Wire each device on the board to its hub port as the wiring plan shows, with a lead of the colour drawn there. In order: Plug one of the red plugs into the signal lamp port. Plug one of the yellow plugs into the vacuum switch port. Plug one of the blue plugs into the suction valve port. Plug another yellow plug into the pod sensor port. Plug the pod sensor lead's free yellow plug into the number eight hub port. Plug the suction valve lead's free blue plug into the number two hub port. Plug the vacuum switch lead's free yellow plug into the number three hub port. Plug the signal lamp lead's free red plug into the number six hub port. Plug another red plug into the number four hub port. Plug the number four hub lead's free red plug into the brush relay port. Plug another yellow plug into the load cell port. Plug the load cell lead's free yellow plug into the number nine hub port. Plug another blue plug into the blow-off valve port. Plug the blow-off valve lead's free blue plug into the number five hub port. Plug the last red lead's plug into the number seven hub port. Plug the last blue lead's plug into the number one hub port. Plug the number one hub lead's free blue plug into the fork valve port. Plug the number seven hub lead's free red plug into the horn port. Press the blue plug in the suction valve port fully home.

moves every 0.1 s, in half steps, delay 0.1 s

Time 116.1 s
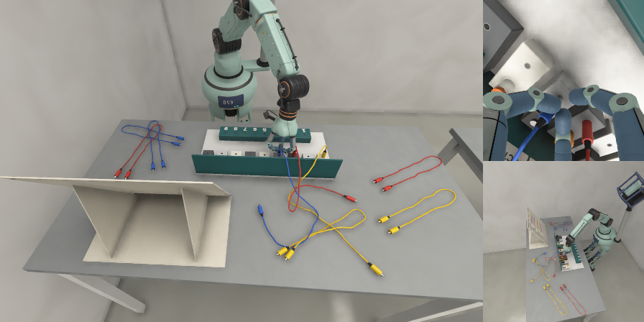C548 R531656401492599487597511523007t500488631i512507642m492504629e503553477

hold
Rt500496502i501501493m494504503
Rt500489502i512507492m488507503
R500498500i511507493m489507503
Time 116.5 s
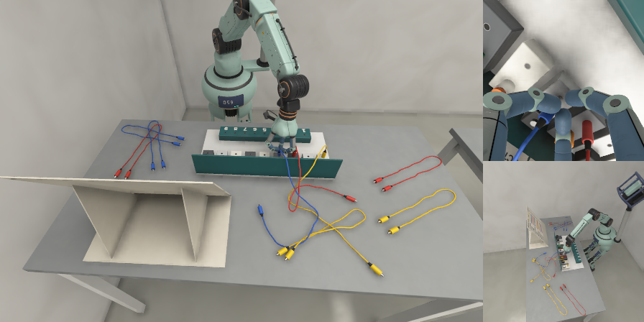C548 R531656401492599487597511523006t500488631i509505641m491505630e503553477

R500494500i508505496
R500492500
R500490500
R502490500
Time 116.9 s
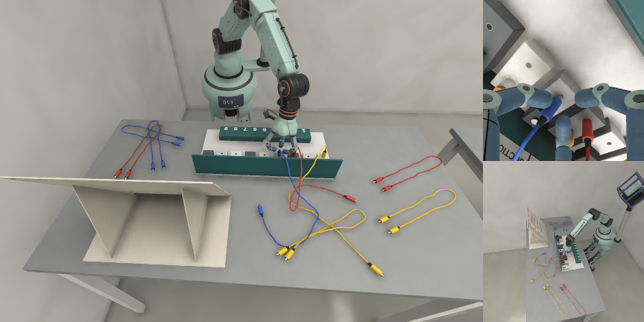C548 R531655401492599487597511523029t500477633i519511633m481511633e503552478

Rm499500500
R500498500
hold
R500498500
hold
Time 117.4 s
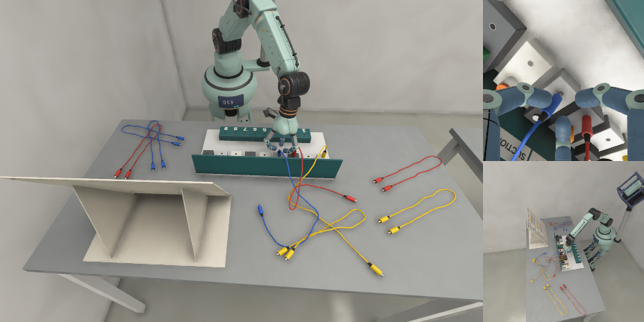C548 R531654401492599487597511523029t500477633i519511633m480511633e503552478

hold
R497502493488502499500
R496502489478502499500
R495504487484502498500
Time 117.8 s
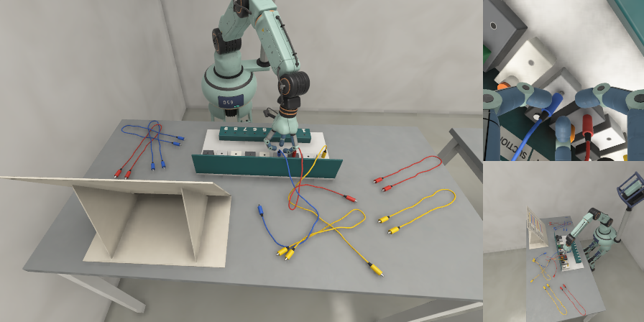C548 R531654400492598484597511522030t500477633i520511633m480511633e503551479

R495508485
R497508485498500500500
R498508491
hold
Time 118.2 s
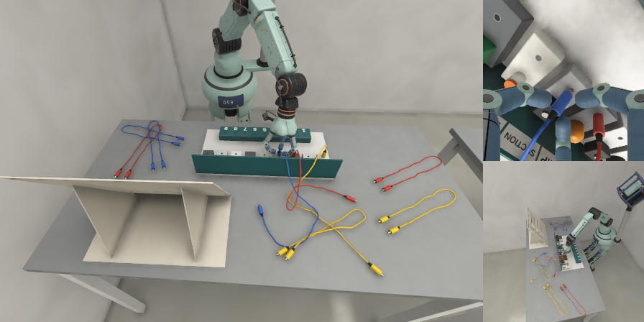C548 R530655397493597477597512520030t500477633i520511633m480511633e503550479

hold
hold
Rt500505500i495497500m505498500
hold
Rt500505500m505498500
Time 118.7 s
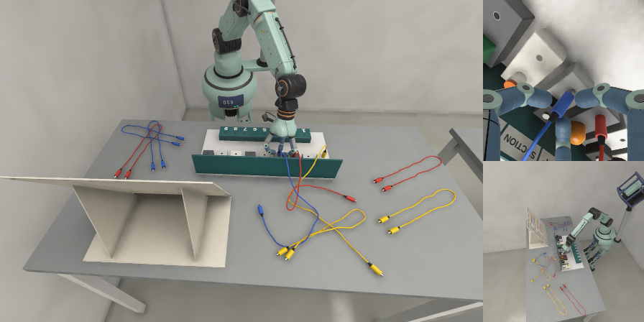C548 R530656397493597477597512520028t500478633i519511633m481511633e503551479

Rt500504500i495497500m505497500
Rt500503500m504497500
Rt500503500
Rt500502498i496497496m505497496
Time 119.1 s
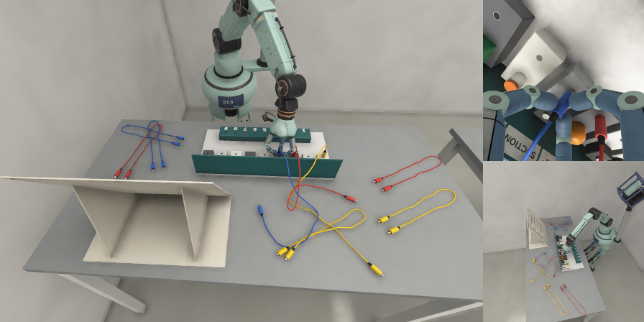C548 R530656397493597477597512520014t500484633i512507633m487508633e503551479

Rt500506495i491495492m510494492
Rt500508494i489494491m512493490
Rt500505496i493496496m508494494
Rt500504497i496498498m506495495
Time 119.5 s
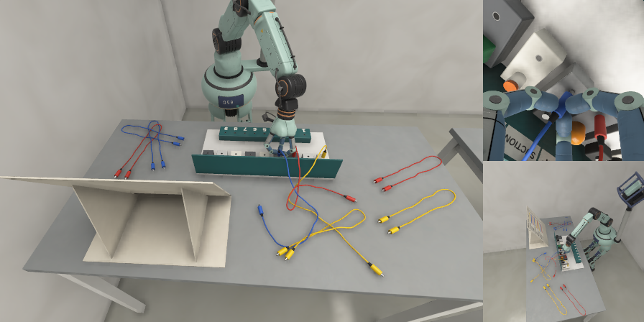C548 R530656397493597477597512520010t500485632i510505630m489507632e503551479

Rt500505496i496498498m508495494
Rt500506495i495497497m509494493
Rt500504497i497499499m506495495
Rt500505497i496498499m507494494
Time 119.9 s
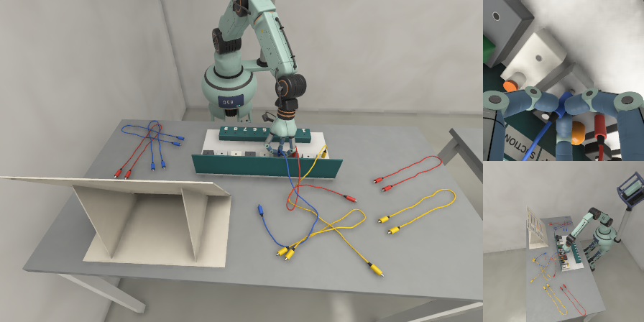C548 R530656397493597477597512520010t500485631i509505629m489508632e503551479

Rt500506496i495497498m509493493
Ri496498499m507493494
R500500500i495497497m509492492
R501500504500500498500t500507496i494497498
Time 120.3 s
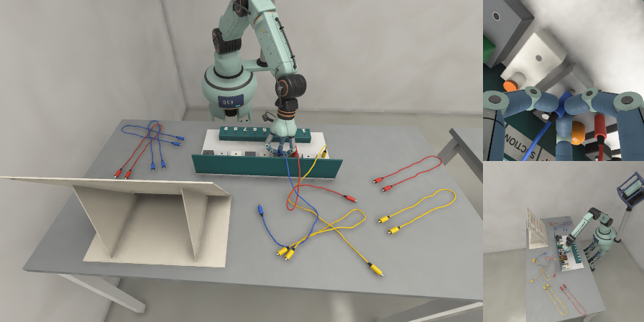C548 R530656397493597477597512520010t500485631i509505629m488507632e503551479

R503498507t500507495i495497498
R504498509t500505497m508495495
R504500511i495497497
R503502513t500505498
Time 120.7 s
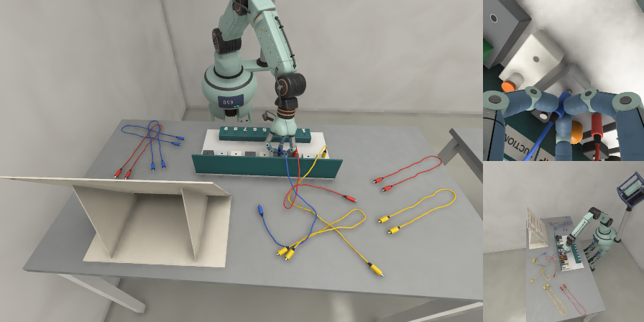C548 R530655398494597477597511520009t500485631i508504630m488507632e502550479

R504502511t500506497m509494494
R503504505
Ri496498497
R500506500
